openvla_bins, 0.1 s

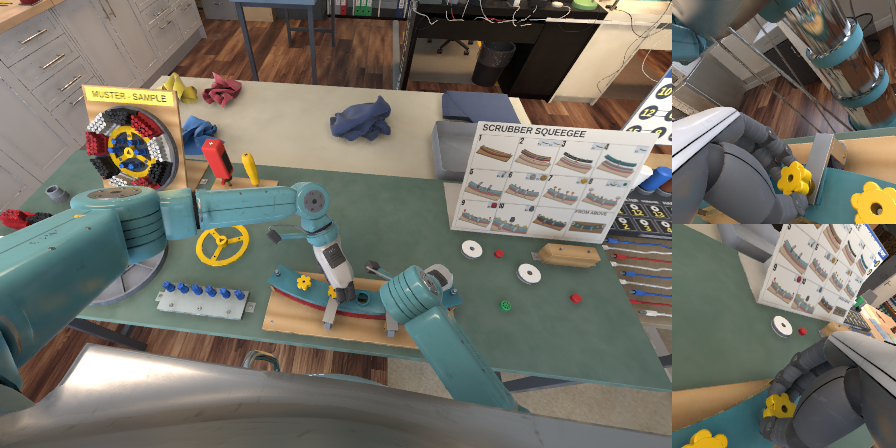R 194 154 614, 3 56 83, 83 -48 29, 19, tips 15 30 124, 24 62 124, 6 66 125. L 1 145 620, 3 60 80, -58 -64 50, 19, tips 15 -30 123, 24 -67 125, 6 -62 124. Base. Camera 682, 0 -58 -82

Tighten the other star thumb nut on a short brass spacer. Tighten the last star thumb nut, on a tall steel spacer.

129 128 128 128 129 129 52 128 125 129 128 129 128 128 130 129 128 129 128 128 128 128 52 128 131 128 128 126 128 128 127 128 128 128 128
